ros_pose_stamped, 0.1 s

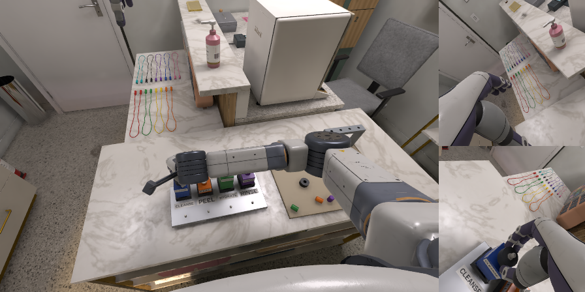R 466 47 121, 0 0 -100, 94 35 0, 26, tips 15 26 124, 24 67 125, 7 66 125, -10 43 56, -22 41 51. L 620 80 560, 0 0 -100, -100 0 0, 96, tips 15 12 123, 21 -106 124, 4 -106 125, -13 -107 122, -28 -104 102. Base. Camera 125 -16 688, 62 -13 -77, -20 -98 0
right_pose: {position: {x: 0.4659, y: 0.0470, z: 0.1210}, orientation: {x: -0.568, y: -0.823, z: -0.002, w: 0.001}}
right_gripper: {position: 0.0259}
right_thumb: {thumb_x: 0.0149, thumb_y: 0.0256, thumb_z: 0.1241}
right_index: {index_x: 0.0239, index_y: 0.0671, index_z: 0.1254}
right_middle: {middle_x: 0.0067, middle_y: 0.0658, middle_z: 0.1250}
right_ring: {ring_x: -0.0101, ring_y: 0.0428, ring_z: 0.0563}
right_little: {little_x: -0.0218, little_y: 0.0414, little_z: 0.0506}
left_pose: {position: {x: 0.6196, y: 0.0800, z: 0.5599}, orientation: {x: -0.707, y: 0.707, z: 0.000, w: 0.000}}
left_gripper: {position: 0.0960}
left_thumb: {thumb_x: 0.0151, thumb_y: 0.0120, thumb_z: 0.1231}
left_index: {index_x: 0.0211, index_y: -0.1057, index_z: 0.1242}
left_middle: {middle_x: 0.0040, middle_y: -0.1062, middle_z: 0.1253}
left_ring: {ring_x: -0.0125, ring_y: -0.1069, ring_z: 0.1215}
left_little: {little_x: -0.0281, little_y: -0.1044, little_z: 0.1022}
base: {forward: 0.0000, left: 0.0000, turn_left: 0.000}

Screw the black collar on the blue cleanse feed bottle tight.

right_pose: {position: {x: 0.4657, y: 0.0465, z: 0.1205}, orientation: {x: -0.742, y: -0.671, z: 0.000, w: 0.000}}
right_gripper: {position: 0.0110}
right_thumb: {thumb_x: 0.0169, thumb_y: 0.0415, thumb_z: 0.1201}
right_index: {index_x: 0.0225, index_y: 0.0586, index_z: 0.1234}
right_middle: {middle_x: 0.0060, middle_y: 0.0588, middle_z: 0.1229}
right_ring: {ring_x: -0.0102, ring_y: 0.0432, ring_z: 0.0563}
right_little: {little_x: -0.0214, little_y: 0.0415, little_z: 0.0505}
left_pose: {position: {x: 0.6197, y: 0.0805, z: 0.5598}, orientation: {x: -0.707, y: 0.707, z: 0.000, w: 0.000}}
base: {forward: 0.0000, left: -0.0001, turn_left: 0.000}
